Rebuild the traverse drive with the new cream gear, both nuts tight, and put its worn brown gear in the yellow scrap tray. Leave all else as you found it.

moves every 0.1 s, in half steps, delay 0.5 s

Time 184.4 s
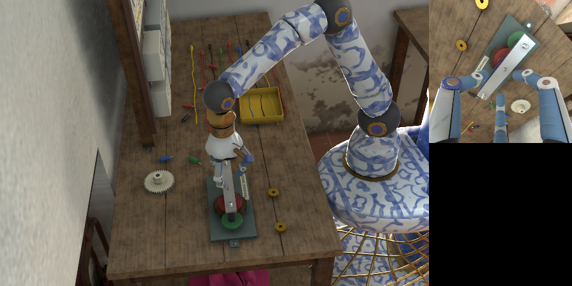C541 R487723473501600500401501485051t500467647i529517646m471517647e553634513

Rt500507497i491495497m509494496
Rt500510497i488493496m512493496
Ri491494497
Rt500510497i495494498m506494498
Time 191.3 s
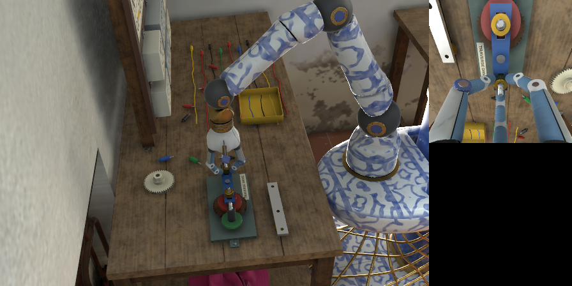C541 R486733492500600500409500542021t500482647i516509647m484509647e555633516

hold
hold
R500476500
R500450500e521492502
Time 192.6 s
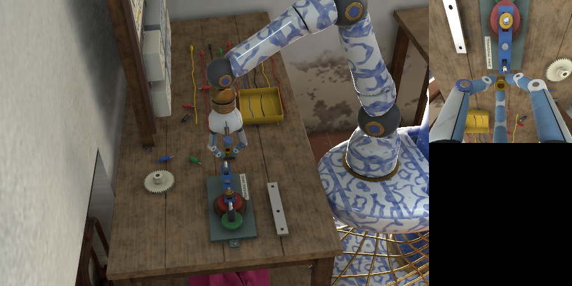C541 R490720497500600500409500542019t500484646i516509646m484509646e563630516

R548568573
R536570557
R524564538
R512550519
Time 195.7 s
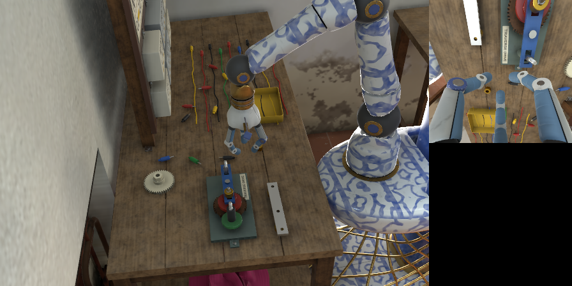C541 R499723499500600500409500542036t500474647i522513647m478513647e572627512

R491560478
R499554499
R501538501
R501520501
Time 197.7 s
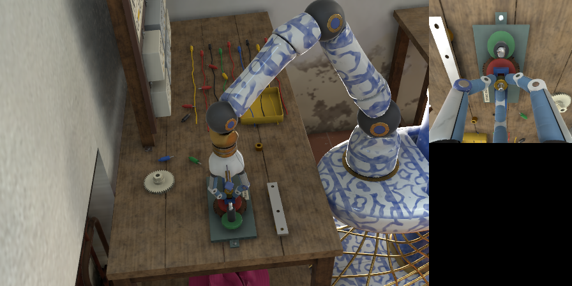C541 R488733469500600500409501542019t500483646i516509646m484508646e549635511

R530472548
R549498572
R557518583
R556530585
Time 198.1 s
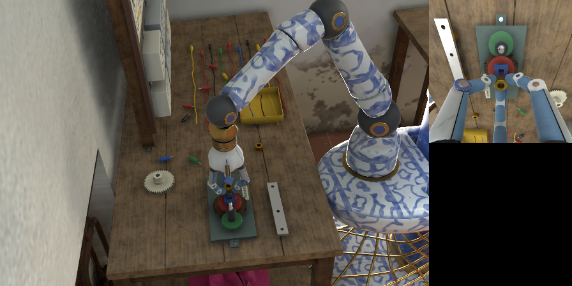C541 R489727470500600500409500542019t500483646i516509646m485508646e551634511

R553540582
R550550579
R548560573503500497500
R541568563
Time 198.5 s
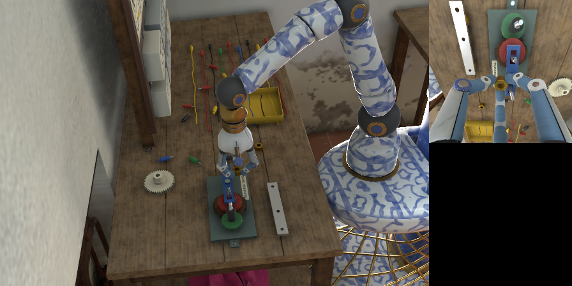C541 R496724481500600499409500542019t500483646i516509646m485508646e563629512

R529568544
R516562523
R507546510e469508526
R503530503t500504498i492496496m508497497e477508519
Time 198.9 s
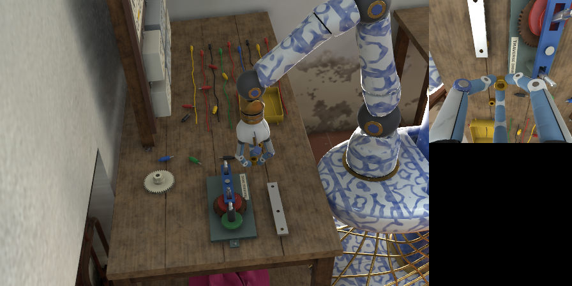C541 R507733499500600499409500542019t500483646i516509646m485508646e574626511

R501514499t500502499i497499499m503499499
R500504497t500499500i501500500m499500500
Rt500499500i501501500m499501500
Rt500498500i502501500m498501500
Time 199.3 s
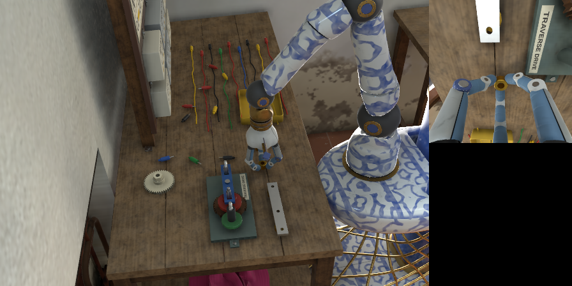C541 R513747507501600500409501542019t500483646i516509646m485508646e571627515

Rt500498500i502501500
Rt500498500
Rt500498500i502501500m498501500
Ri501501500
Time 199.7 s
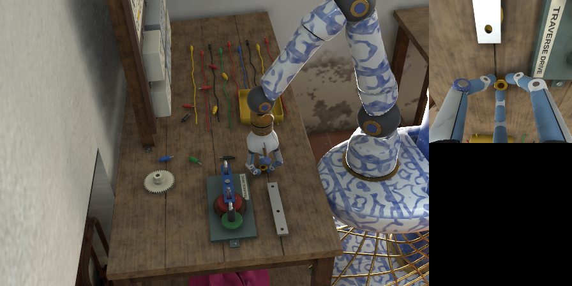C541 R513750507501600501409501542022t500482646i517509647m483509646e567628517

Rt500498501m498501500
Rm499501500
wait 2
R500478500t500495500i505503500m495503500
R499452499500498500500t500489500i509506500m491506500
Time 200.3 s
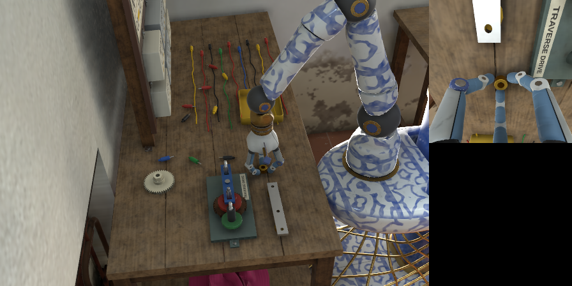C541 R513750507501600501409501542029t500478646i520511647m480511646e567628517

R491426490500494500500
R477414478499488499500t500494500
R462416464499480499500
R450420454500472500500m499500500
R442432445500468500500
R438442441499466501500
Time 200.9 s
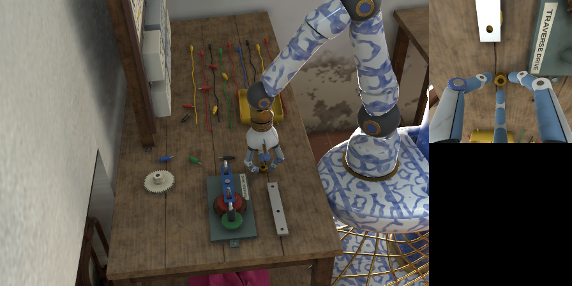C541 R513745507501600501409500542039t500472647i524513647m476514646e571627515

R433456436497464500500
R435470438500464500500
R442494445499470501500
R454518455499476501500
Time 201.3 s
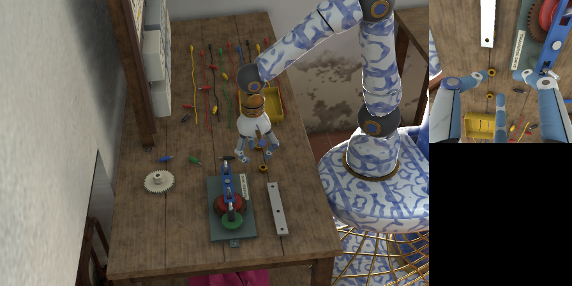C541 R505727500501600501404500529051t500466647i529517647m471517647e576626511

R471544475499486501500e450522511
R489562491e464518511
R500568500
R501564499
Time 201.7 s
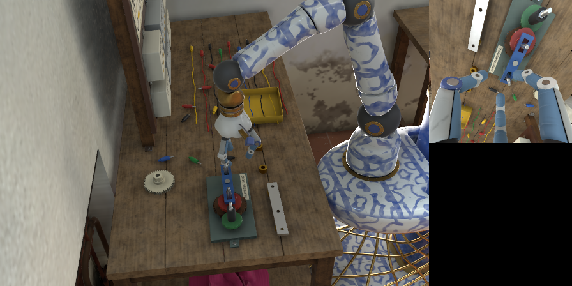C541 R492717487501600500400501503051t500466647i529517647m471517647e564629514

R500550500
R501532501
R501516501500498500500
R500504500
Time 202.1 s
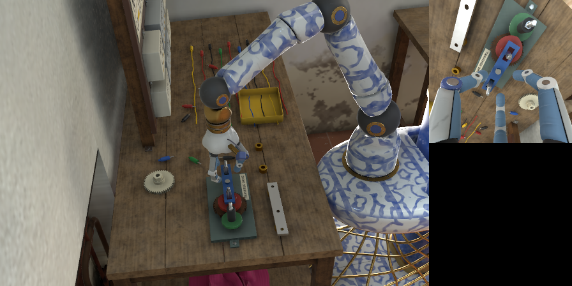C541 R485725481501600500400501492051t500466647i529517647m471517647e553634516

hold
Rt500503500i497498500m502499500
Rt500509500i493496500m507496500
Rt500504500i498499500m502499500
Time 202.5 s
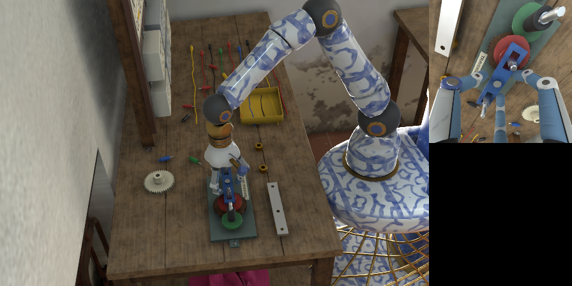C541 R486736481500600499400500492051t500466647i529517647m471517647e548636517

Rt500505498i494496498m506496498
Rt500508497i490494496m510494496
Rt500510497i488492496m512493496
Ri491494497m509494497
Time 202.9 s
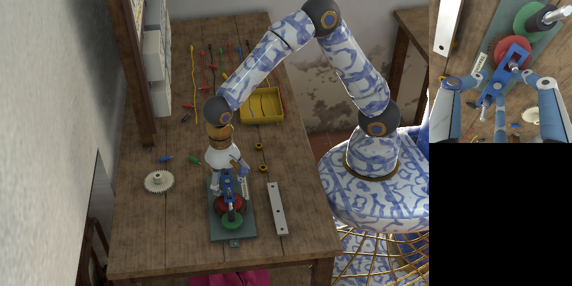C541 R486737481501600500400500491048t500468647i528516647m472516647e548636517

Rt500509497i495494498m505494498
Ri497493498m503494499
Rm502493499
hold
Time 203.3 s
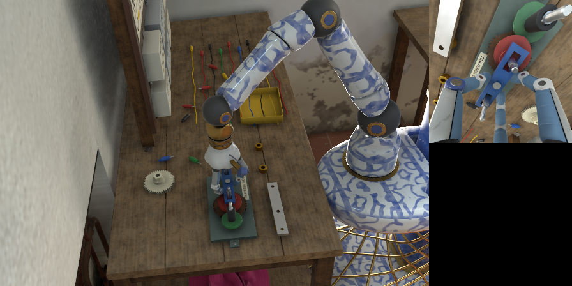C541 R486737481500600500400500491035t500473646i521513645m479513645e548636517

R500496500
R500478500i498492498m502492498
R500456500
R501436499
R503428503
R511432515t500509497i494495497m506495497
R520442531
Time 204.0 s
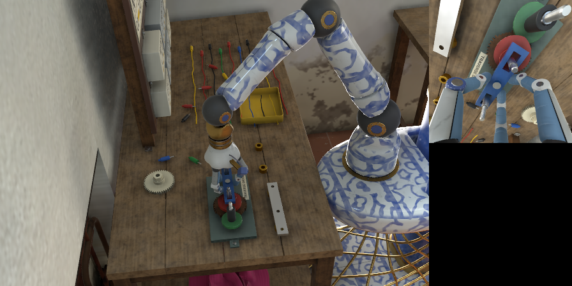C541 R486736481501600500400501491032t500473646i518513645m482513645e548636517

R536470557501502499500
R550500579
R557522586
R556534585503500497500
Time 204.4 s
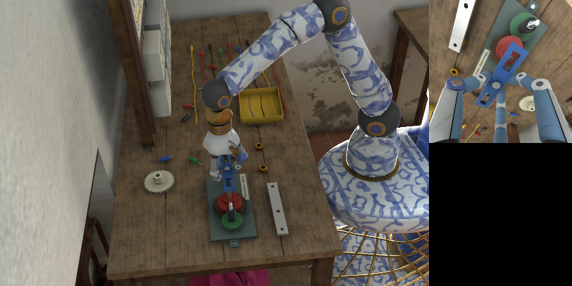C541 R486723481500600500400500491032t500473647i518512645m482512645e553634516

R553544582
R549554577
R545564570501502499500
R540572561
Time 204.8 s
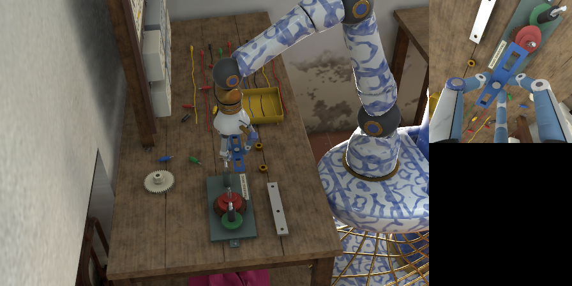C541 R494719494500600500400500492030t500473647i516512644m483512645e566629515

R526572541501500499500
R513566520e467510535
R505548506
R501530501t500507497i497496498m503496498
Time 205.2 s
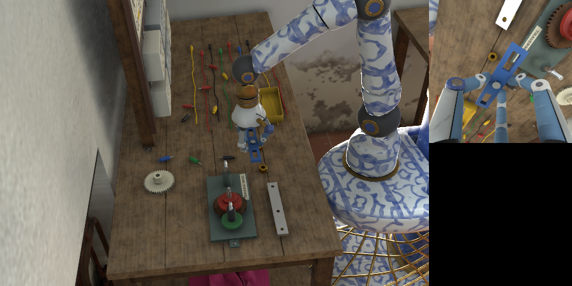C541 R505730511501600501400501492030t500473647i516512644m483512645e575626514

R501514499t500502499i499499499m501499499
Rt500499500i501500500m499500500
Rt500499500i502501500m498501500
Rt500498500i502501500m498501500
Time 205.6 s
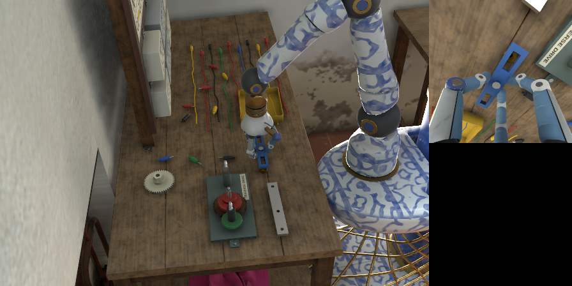C541 R510745519502600501400502493030t500473647i516512644m484512645e571628519

Rt500498500i503501500m497501500
Rt500498500
Rt500499500i504501501m496501501
Rt500501500i505501501m495501501
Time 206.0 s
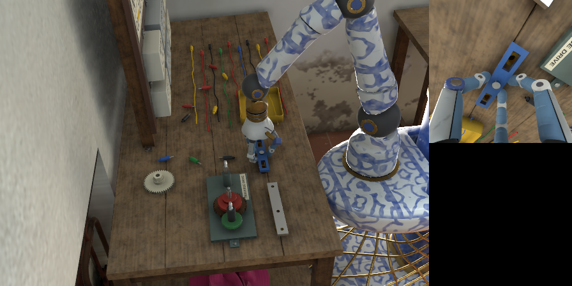C541 R510748519502600501400502493032t500471647i517513644m483513645e568629522

Rt500501500i505501502
Ri504501501m496501501
Ri503500501
Rm498500501
R500496500
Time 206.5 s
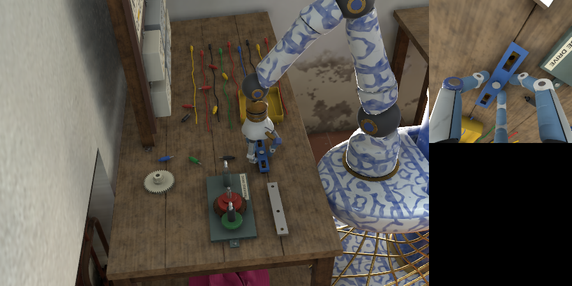C541 R510748519502600501400502493038t500469647i520514644m480514645e568629522

R500478500
R497456497t500503500i498499500m502499500
R495438483500496500500t500505500i496498500m504497500
R489432464500492500500
R481436441499486499500t500503499i496498499m504497499
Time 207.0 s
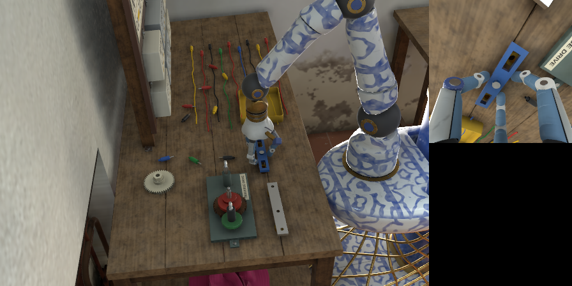C541 R510748519502600501400502493044t500470647i525515646m475515646e568629521

R474444424499482499500t500501500i499499500m501499500
R470452414499478499500t500503499i498499499m503499499
R470458408499478501500t500506499i494496498m506497498
R469464404499478501500t500500501i500500501m500501501
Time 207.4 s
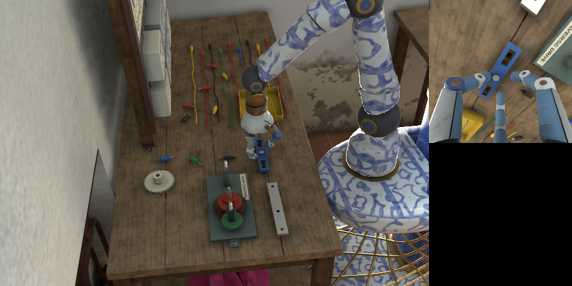C541 R510739517501600502400502491040t500472647i524514646m476514646e573627517

R469468404497478500500m498501501
R468472402497476500500t500496501
R468474402496476501500e442518507
R468482402497476503500
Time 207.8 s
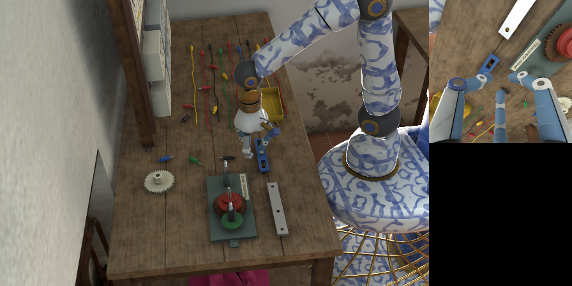C541 R505727502502600502402502479033t500475646i521512646m479512646e575626513

R467488405499478501500
R470502408499478501500
R474518421499480501500
R484540453499488501500
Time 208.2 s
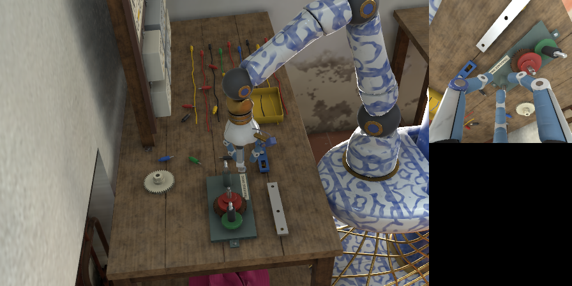C541 R498720482501600501407502463032t500476647i521512647m479512646e567628513

R492558480
R500564497
R500562500
R499550501
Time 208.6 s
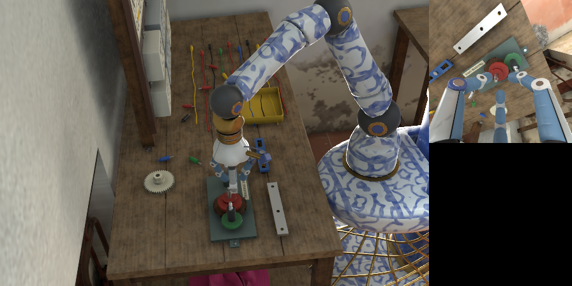C541 R492717461501600501415501447034t500475647i521512647m479512646e552634511

R501534501
R503516500
hold
R499500501
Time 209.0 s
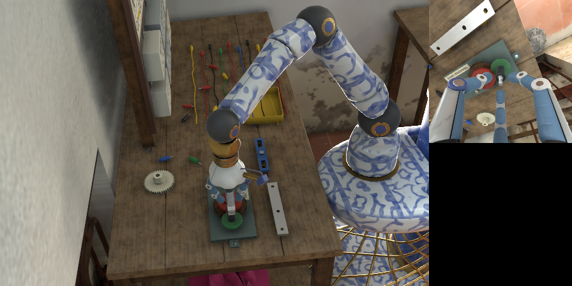C541 R490728454501600500418501443034t500475647i521512647m479512646e544639509

Rt500503500i497498500m502499500
Rt500509500i495497500m507496500
Rt500506500m509495500
Rt500506500i495497500m504498500
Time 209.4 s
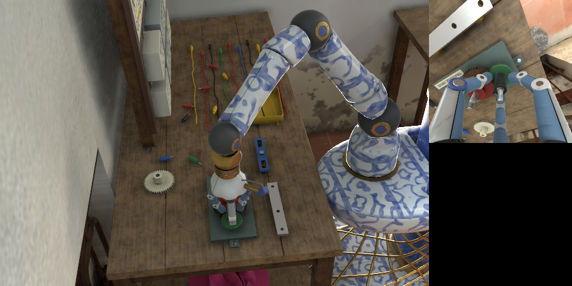C541 R490736454500600500418500443034t500475647i521512647m479512646e541640508

Rm502499500
Rt500504498i496497497m504498497
Rt500505497i494496496m507496496
Rt500506497i493496496m508495496
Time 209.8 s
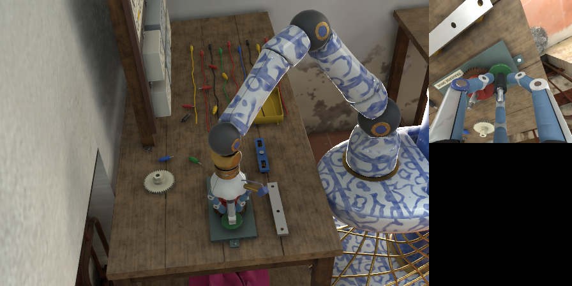C541 R490736454500600500418500443025t500480647i518510647m482510647e541640508

hold
hold
R500478500i493497497
R500454500t500506497i492497496
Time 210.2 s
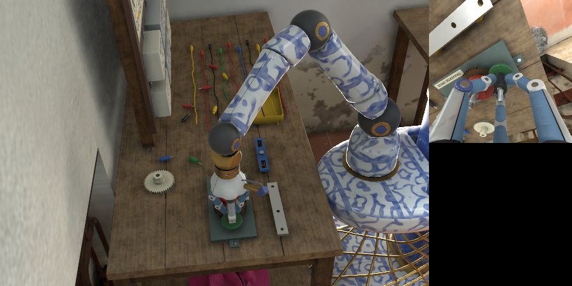C541 R490736454500600500418500443019t500483647i515509646m485509646e541640508

R503434500i492496496e521486508
R500428500m508495496
R497430503t500507497i492495496m509495495
R488442505i491495496m510494495
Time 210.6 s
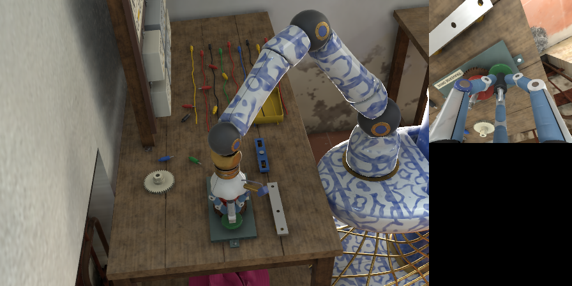C541 R490736455500600500418500443018t500483646i515508646m486508646e541640508

R460470518
R431502528i490495495
R413530536
R411544538
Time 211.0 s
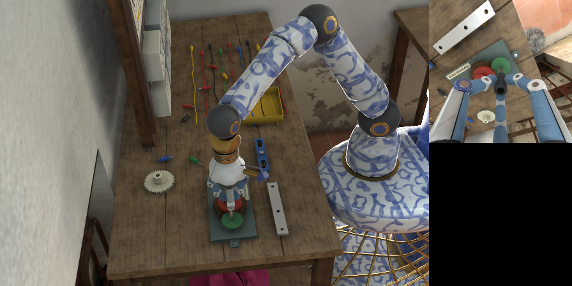C541 R489722455500600500418500443018t500484646i515509646m485508646e545638509

R413552539
R415560537
R421566535
R429572529503500503500
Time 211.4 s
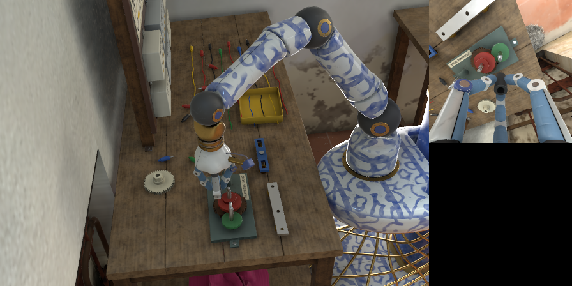C541 R479718459501600500418500443017t500484646i515509646m486508646e543639510

R447572522e459554502
R467564514
R484548506
R496532501t500506498i493496497m507496497
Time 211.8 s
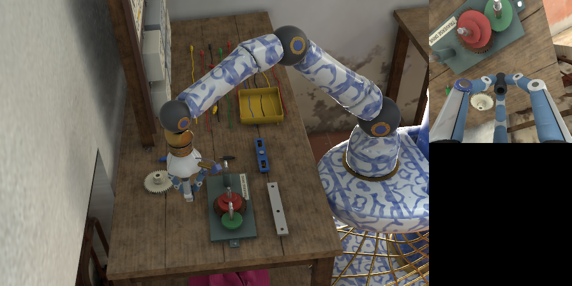C541 R461729467501600500418501443017t500484646i515509646m486508646e529651511

R500516500t500502499i497499499m502499499
Rt500499500i501500500m499500500
Rt500499500i501501500m499501500
Rt500498500i502501500m499501500
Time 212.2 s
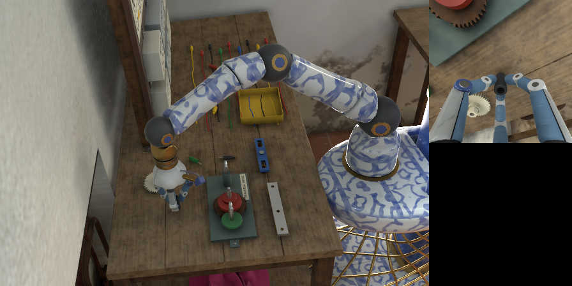C541 R451743471500600501418501443017t500484646i515509646m486508646e520662511

Rt500498500m499501500
hold
Rm498501500
Rt500499500i501501500
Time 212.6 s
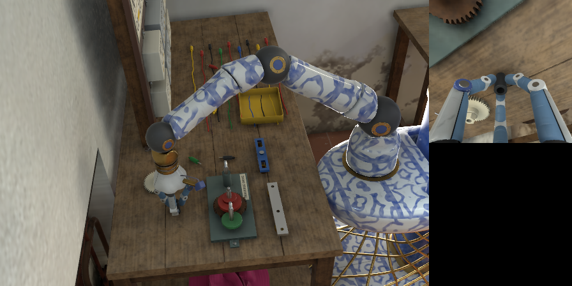C541 R451747471500600501418500443021t500482646i516509646m484509646e519664511

Rt500499500
Rt500499500i501501500
Rt500499500m499500500
hold
R500496500
R500476500
R501454499t500497500i503501500m497502500
R508438500500506500500t500491500i508504500m492505500
R516432499500512500500t500486500i512507500m488507500
R531436499500524500500t500483500i515509500m485508500
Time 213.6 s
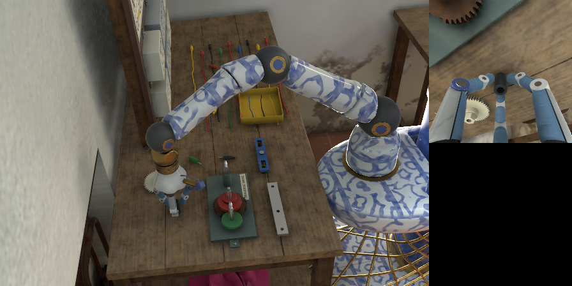C541 R451746471500600501418500443027t500479646i518511646m482511646e519664511

R547446495500536500500t500485500i514508500m487508500
R554456494500542500500m491505500
R554462494499544499500
R553468495499544499500
